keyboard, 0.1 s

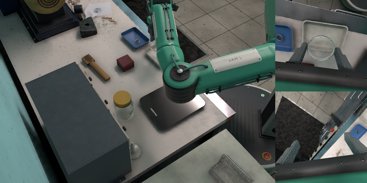R 164 592 1157, 0 100 0, -22 0 -98, 110. L 70 810 865, -1 100 0, 55 1 -83, 67. Camera 893, -2 80 60, 100 2 0

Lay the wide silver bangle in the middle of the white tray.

L> d3 f8 s1 x10
